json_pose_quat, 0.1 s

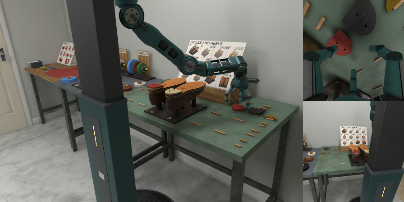R 568 -278 59, 0 1 -100, -97 -26 0, 90, tips 0 -53 153, 46 27 152, -46 27 152. Base. Camera -590 -845 553, 63 70 -35, 73 -68 -6
{"arm": {"position": [0.568, -0.278, 0.059], "rotation": [0.001, -0.793, 0.610, 0.003], "gripper": 0.090, "thumb": [0.000, -0.053, 0.153], "index": [0.046, 0.027, 0.152], "middle": [-0.046, 0.027, 0.152]}, "base": [0.000, 0.000, 0.000]}

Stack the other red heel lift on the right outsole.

{"arm": {"position": [0.566, -0.278, 0.060], "rotation": [0.002, -0.793, 0.610, 0.002], "gripper": 0.091, "index": [0.046, 0.026, 0.152], "middle": [-0.046, 0.026, 0.152]}, "base": [0.034, 0.000, 0.000]}
